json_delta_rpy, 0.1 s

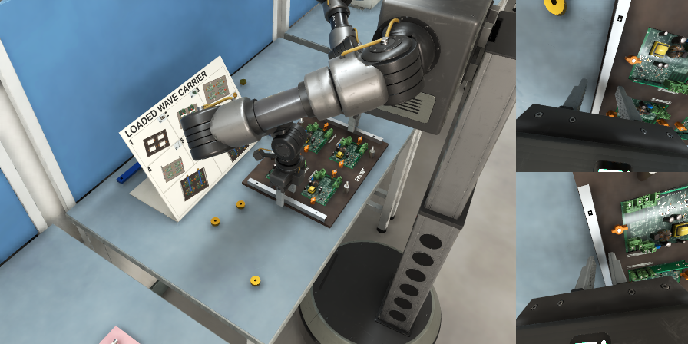R 228 -164 36, -1 0 -100, 9 100 0, 24. L 289 213 38, 1 0 -100, -10 -99 0, 52. Base. Camera -65 1007 1049, 34 -60 -73, -88 -48 -1

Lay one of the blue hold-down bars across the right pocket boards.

{"right": {"position": {"x": 0.4, "y": 0.4, "z": 12.8}}, "left": {"position": {"x": 0.3, "y": -0.1, "z": 12.9}, "grip": 0.54}}
